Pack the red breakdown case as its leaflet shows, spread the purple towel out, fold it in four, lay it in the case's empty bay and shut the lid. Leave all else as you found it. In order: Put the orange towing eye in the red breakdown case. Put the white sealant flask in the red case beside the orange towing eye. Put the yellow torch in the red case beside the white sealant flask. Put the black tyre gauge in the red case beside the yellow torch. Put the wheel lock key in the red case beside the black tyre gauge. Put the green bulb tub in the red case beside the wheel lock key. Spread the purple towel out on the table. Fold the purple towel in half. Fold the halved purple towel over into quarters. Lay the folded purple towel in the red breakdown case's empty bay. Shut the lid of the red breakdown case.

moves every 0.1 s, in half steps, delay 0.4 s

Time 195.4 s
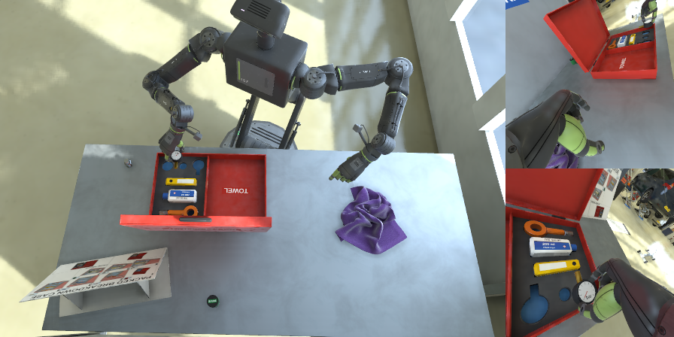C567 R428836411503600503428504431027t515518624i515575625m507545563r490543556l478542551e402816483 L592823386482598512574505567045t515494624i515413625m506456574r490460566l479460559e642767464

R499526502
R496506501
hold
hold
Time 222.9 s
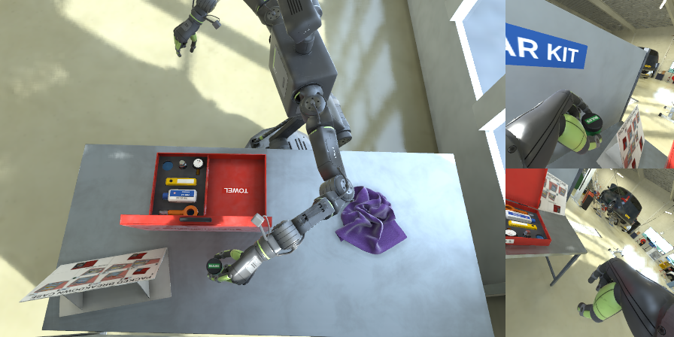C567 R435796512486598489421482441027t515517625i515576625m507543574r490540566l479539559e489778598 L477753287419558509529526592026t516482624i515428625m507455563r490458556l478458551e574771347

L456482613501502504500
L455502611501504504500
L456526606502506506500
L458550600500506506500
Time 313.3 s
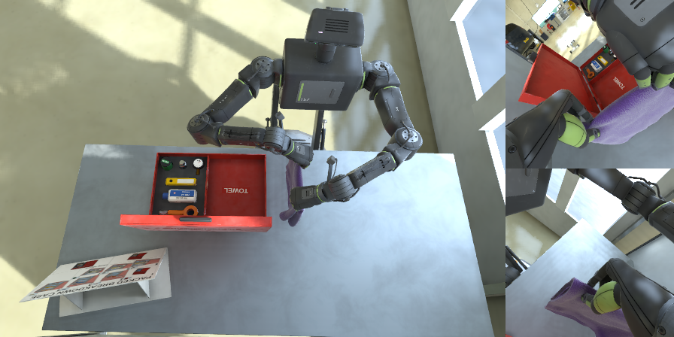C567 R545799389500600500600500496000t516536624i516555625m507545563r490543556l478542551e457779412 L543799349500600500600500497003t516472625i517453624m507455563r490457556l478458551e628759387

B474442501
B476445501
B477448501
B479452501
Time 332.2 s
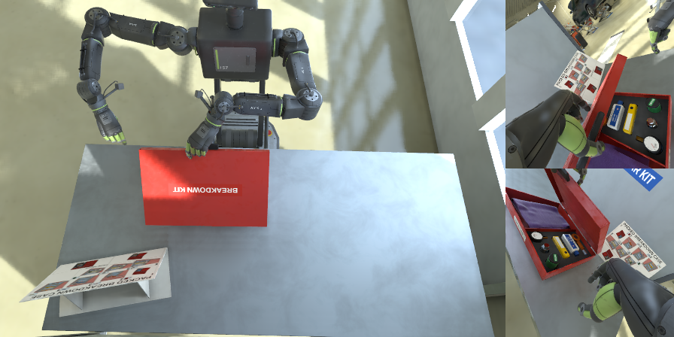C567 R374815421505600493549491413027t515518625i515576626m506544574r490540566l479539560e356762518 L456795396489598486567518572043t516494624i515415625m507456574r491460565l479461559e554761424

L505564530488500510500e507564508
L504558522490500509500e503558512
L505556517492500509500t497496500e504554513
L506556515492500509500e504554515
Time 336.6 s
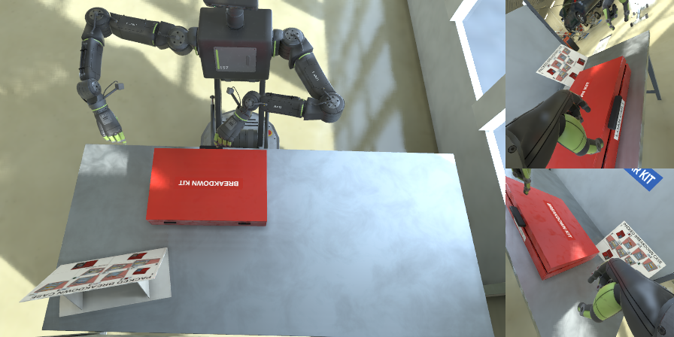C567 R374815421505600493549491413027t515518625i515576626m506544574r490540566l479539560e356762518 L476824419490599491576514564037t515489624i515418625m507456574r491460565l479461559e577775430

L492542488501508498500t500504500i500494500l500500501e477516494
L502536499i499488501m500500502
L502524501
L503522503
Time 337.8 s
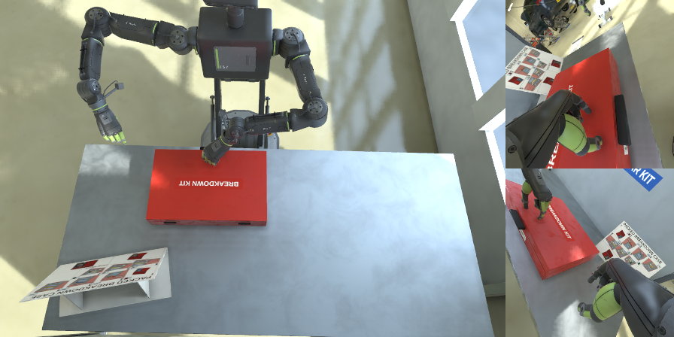C567 R374815421505600493549491413027t515518625i515576626m506544574r490540566l479539560e356762518 L466838408500600499589500545031t515485624i515422625m506456574r491460566l479461560e563776425

L509504502t499502501
L511482503i499497501
L518450505501498502500i499498500
L529424513499496502500t501499500i500501500
L550420523497494505500e554450520
L570422532496490507500t500498499e576456532
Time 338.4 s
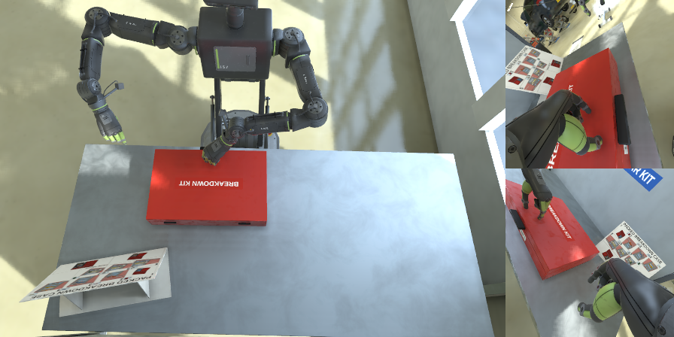C567 R374815421505600493549491413027t515518625i515576626m506544574r490540566l479539560e356762518 L466838408500600500589500545033t515486625i515421626m506456574r491460566l479461560e563776425

L578426534496488507500t500499499e581464541
L575430530497490505500
L559448525499492502500i500500499
L539462518499494502500
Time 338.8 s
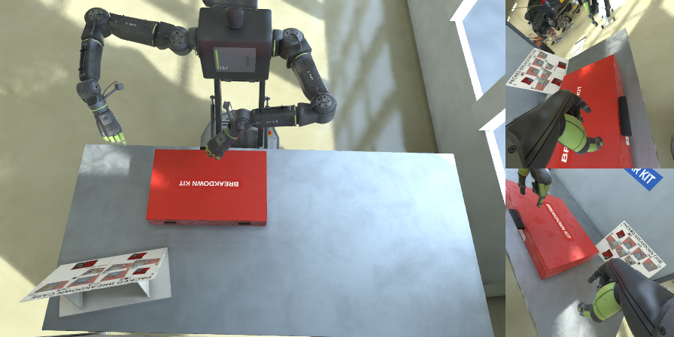C567 R374816420505600493549491413027t515518625i515576626m506544574r490540566l479539560e356762518 L473825410498600499588502547034t515487625i515420626m506456574r491460566l479461560e571768428

L519480509
hold
hold
hold
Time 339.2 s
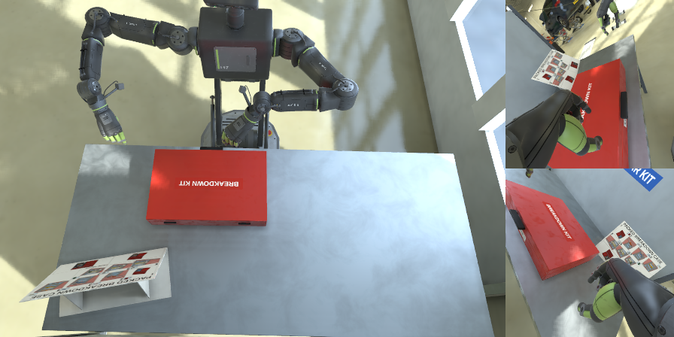C567 R375815421505600493549491413027t515518625i515576626m506544574r490540566l479539560e356762518 L488811416493600496584508554033t515486624i515421626m506456574r491460566l479461560e588762437

hold
hold
hold
hold
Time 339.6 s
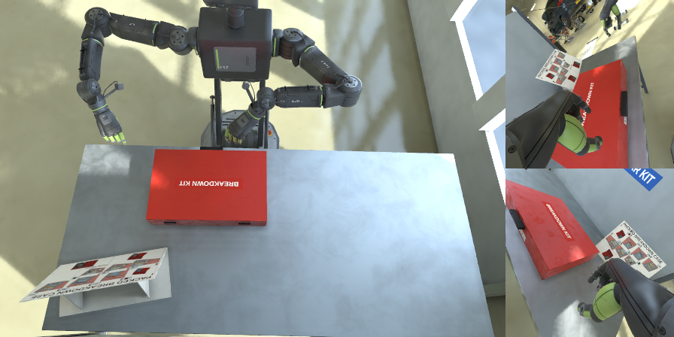C567 R374816420505600493549491413027t515518625i515576626m506544574r490540566l479539560e356762518 L490808417493600496583508555033t515486624i515420625m506456574r491460566l479461560e590761438

hold
hold
hold
hold
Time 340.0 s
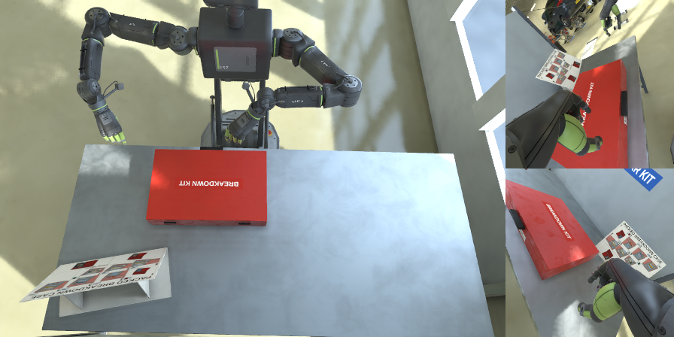C567 R374815421505600493549491413027t515518625i515576626m506544574r490540566l479539560e356762518 L490808417493600496583508555033t515486624i515420625m506456574r491460566l479461560e590761438

hold
hold
hold
hold
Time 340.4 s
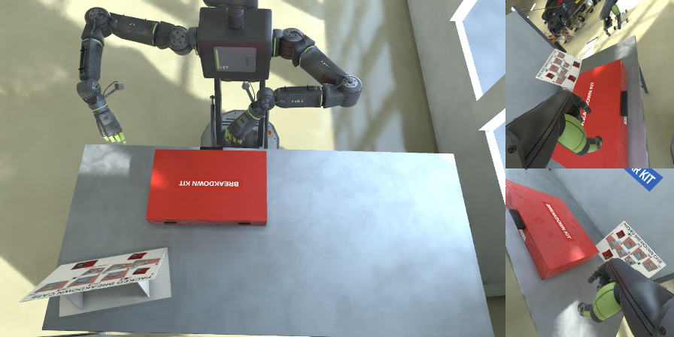C567 R374815420505600493549491413027t515518625i515576626m506544574r490540566l479539560e356762518 L490808417493600496583508555033t515486624i515420625m506456574r491460566l479461560e590761438

done
